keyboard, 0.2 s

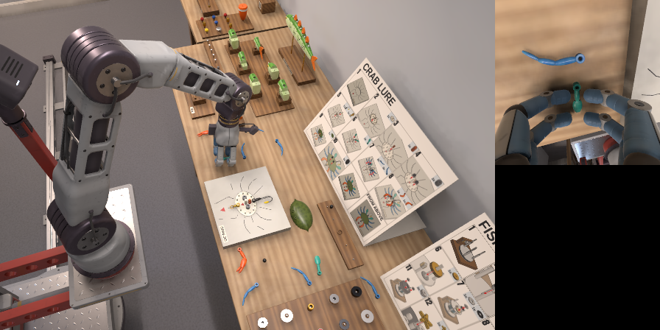R -70 926 675, -15 98 -16, 15 -14 -98, 16, tips 18 -16 130, 18 16 131, -18 16 130, -18 -16 130. Camera 929, 1 82 58, 100 -1 0

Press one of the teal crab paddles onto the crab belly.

> x7 thumb 0 4 -1 index 0 -5 0 middle 0 -4 0 ring 0 4 0
